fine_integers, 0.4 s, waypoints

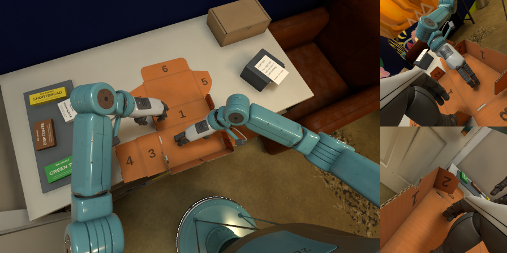R 480 -14 766, 3 1 -100, 18 98 2, 90, tips 15 -5 125, 21 101 125, 4 98 125. L 568 97 872, 4 2 -100, 4 100 2, 30, tips 15 -23 124, 21 -68 125, 4 -68 125. Base. Camera 345 125 1454, 25 -20 -95, -43 -90 8
48027,-1389,76615,2843,30962,269,8969,1494,-532,12501,2102,10055,12542,434,9819,12536,56768,9733,87237,630,31044,287,2987,1513,-2307,12446,2091,-6750,12532,430,-6837,12520,0,0,0

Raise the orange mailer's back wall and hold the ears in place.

47857,-1740,75266,2909,31114,-171,9600,1701,-896,12387,2105,10062,12539,342,10682,12591,59289,8984,85837,1090,30848,-37,1301,1591,-3167,12263,2091,-6245,12412,430,-6495,12447,11,35,4
